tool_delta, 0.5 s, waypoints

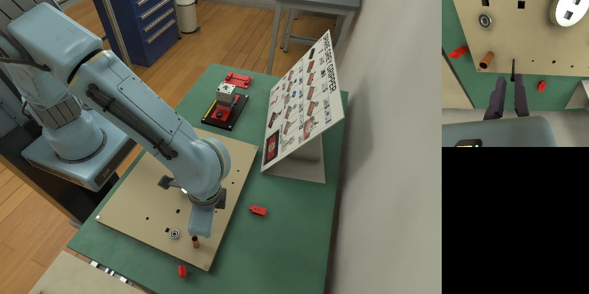R -41 525 237, -1 100 0, 12 0 99, 16. Base. Camera 602, -1 77 64, 100 2 0

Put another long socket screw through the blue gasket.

R500500502500500501484 B500499500
